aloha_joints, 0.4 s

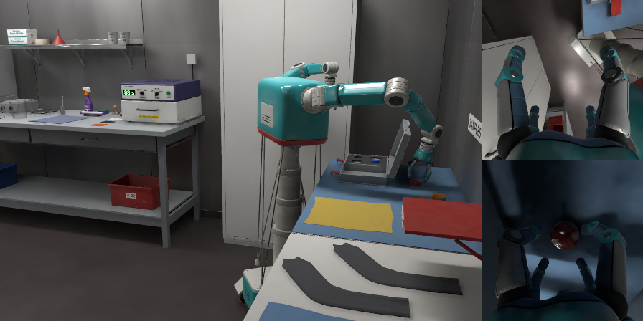R joints 87 66 -122 79 -54 57 -90, 454 -422 46, -17 12 -98, 17 -97 -15, 72, tips 0 -43 123, 43 0 123, 0 43 123, -43 0 123. L joints 86 70 -59 132 -71 95 -7, 319 220 288, 1 0 -100, 0 -100 0, 126, tips 0 73 123, 73 0 123, 0 -73 123, -73 0 123. Torso joints 503. Base. Camera -831 -2099 628, 25 93 -25, 96 -26 -1
[1.506, 1.218, -1.027, 2.299, -1.234, 1.663, -0.129, 1.00, 0.000, 0.073, 0.123, 0.073, 0.000, 0.123, 0.000, -0.073, 0.123, -0.073, 0.000, 0.123, 1.521, 1.146, -2.122, 1.381, -0.945, 0.991, -1.564, 0.57, 0.000, -0.043, 0.123, 0.043, 0.000, 0.123, 0.000, 0.043, 0.123, -0.043, 0.000, 0.123, 0.503, 0.000, 0.000, 0.000]

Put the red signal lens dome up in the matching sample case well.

[1.509, 1.218, -1.026, 2.298, -1.232, 1.665, -0.129, 1.00, 0.000, 0.073, 0.123, 0.073, 0.000, 0.123, 0.000, -0.073, 0.123, -0.073, 0.000, 0.123, 1.486, 1.109, -2.148, 1.364, -0.929, 0.932, -1.576, 0.58, 0.000, -0.043, 0.123, 0.044, 0.000, 0.123, 0.000, 0.044, 0.123, -0.044, 0.000, 0.123, 0.502, 0.000, 0.000, -0.001]
